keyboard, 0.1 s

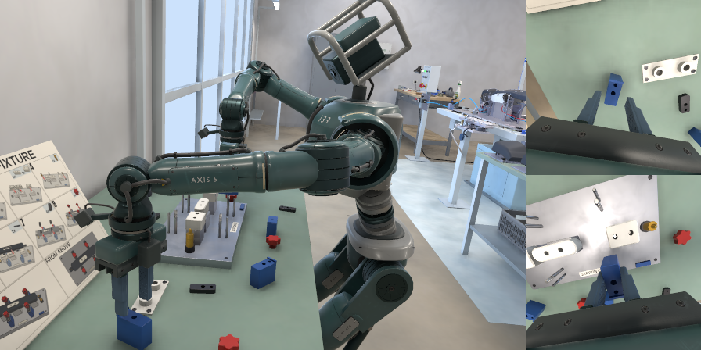R -72 356 1146, 0 100 0, 6 0 100, 25. L -185 403 605, 0 100 0, 46 0 89, 44. Base. Camera 482, 2 28 96, 100 -7 0

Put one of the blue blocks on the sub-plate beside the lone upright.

R> f2 x25
